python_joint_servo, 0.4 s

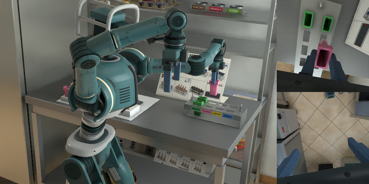R joints -16 141 43 82 -41 108 -153, 387 -294 492, 0 0 -100, 0 100 0, 110. L joints 93 9 83 74 89 97 87, 407 593 204, 0 0 -100, 17 99 0, 29. Torso joints 420. Base. Camera 680 -1477 930, -30 88 -36, 94 33 2
right.servo_j([-0.275, 2.467, 0.746, 1.432, -0.718, 1.887, -2.662])
right.gripper.move(0.110)
left.servo_j([1.622, 0.165, 1.442, 1.287, 1.560, 1.701, 1.519])
left.gripper.move(0.029)
torso.move(0.420)
base.move(0.000, 0.000, 0.000)

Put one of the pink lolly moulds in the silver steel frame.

left.servo_j([1.546, 0.162, 1.509, 1.298, 1.615, 1.628, 1.516])
left.gripper.move(0.023)
